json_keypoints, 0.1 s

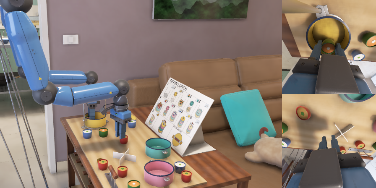R 478 -221 907, 0 0 -100, 32 -95 0, 18. L 441 137 862, -1 0 -100, -11 -99 0, 47. Base. Camera 3 -1484 1539, 39 87 -31, 91 -40 3
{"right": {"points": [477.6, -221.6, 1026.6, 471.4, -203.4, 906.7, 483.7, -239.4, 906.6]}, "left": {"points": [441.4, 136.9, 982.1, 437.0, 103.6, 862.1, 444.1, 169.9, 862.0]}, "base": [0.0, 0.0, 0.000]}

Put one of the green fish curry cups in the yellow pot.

{"right": {"points": [477.6, -221.4, 1026.7, 471.4, -203.1, 906.7, 483.7, -239.1, 906.6]}, "left": {"points": [440.5, 137.4, 979.7, 436.4, 96.1, 859.9, 445.1, 177.4, 859.5]}, "base": [0.1, 0.0, 0.000]}
